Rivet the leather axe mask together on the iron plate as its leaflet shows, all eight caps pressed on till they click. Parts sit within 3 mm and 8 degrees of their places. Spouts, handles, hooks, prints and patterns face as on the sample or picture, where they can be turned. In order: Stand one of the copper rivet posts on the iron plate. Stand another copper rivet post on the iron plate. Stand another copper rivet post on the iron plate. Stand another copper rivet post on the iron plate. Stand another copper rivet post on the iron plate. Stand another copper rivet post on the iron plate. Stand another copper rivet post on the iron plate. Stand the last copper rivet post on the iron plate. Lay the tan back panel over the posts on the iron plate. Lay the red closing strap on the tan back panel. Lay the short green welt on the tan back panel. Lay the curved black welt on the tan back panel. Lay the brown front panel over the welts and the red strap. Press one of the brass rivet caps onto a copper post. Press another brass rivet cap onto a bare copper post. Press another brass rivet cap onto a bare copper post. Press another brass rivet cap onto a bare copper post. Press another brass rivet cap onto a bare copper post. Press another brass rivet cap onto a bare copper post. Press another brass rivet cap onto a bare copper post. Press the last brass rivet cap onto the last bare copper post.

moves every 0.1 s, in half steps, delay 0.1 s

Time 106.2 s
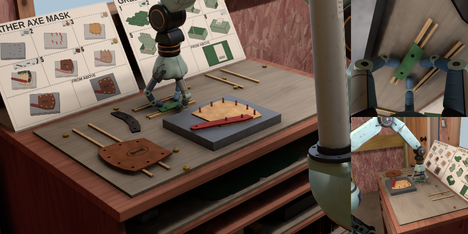C524 R491656621500600500437500578046t500469633i527516633m473515633e534532578

Rt500504500i495497500m505497500
Rt500510500i490494500m510494500
Rt500510500i490494500m510494500
Rt500512500i490494500m510495500
Rt500500498i500499498m501499498
Rt500501497i500498497m500497496
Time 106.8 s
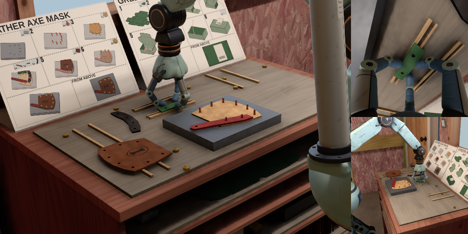C524 R491656621500600500437500578031t500476634i519513634m481513634e534532578

hold
Rt500505498i498496498m502496498
hold
hold
R500498500
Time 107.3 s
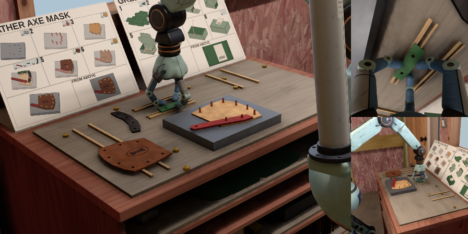C524 R491656621500600500437500578031t500475632i519512632m481512632e534532578

R502496499
R505490496
R510482492501498502500
R519476483500496500500
R529474475500494500500m501496499
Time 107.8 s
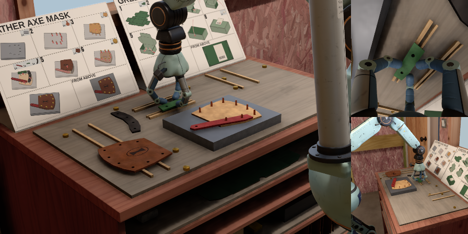C524 R492654620500600501436499577031t500475633i519512632m481512632e535529577

R536474468500494500500
R542474465500492500500
R543476463499492498500
R543480463499492498500
R543486463499492498500i499496499
